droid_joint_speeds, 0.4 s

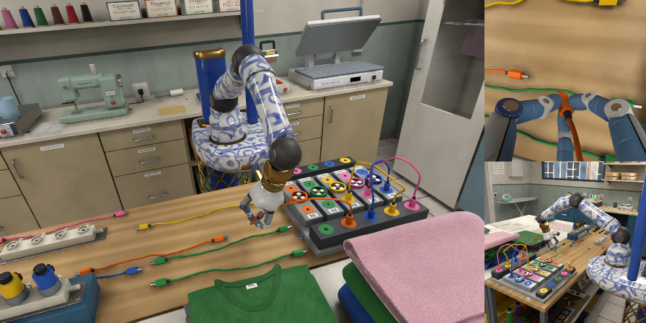R joints -5 52 -7 74 -7 73 -61, 555 -42 72, -30 -21 -93, 38 87 -32, 9, tips 0 -13 143, 10 6 143, -11 6 143. Torso joints 583. Base. Camera 1164 -226 612, -85 22 -48, 28 96 -7

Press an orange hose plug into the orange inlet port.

[-0.01, -0.19, 0.03, 0.23, 0.05, -0.21, 0.04, 0.80, 0.000, 0.000, 0.000, 0.000, 0.000, 0.000, 0.000, 0.000, 0.000, 0.000, 0.000, 0.000, 0.000]
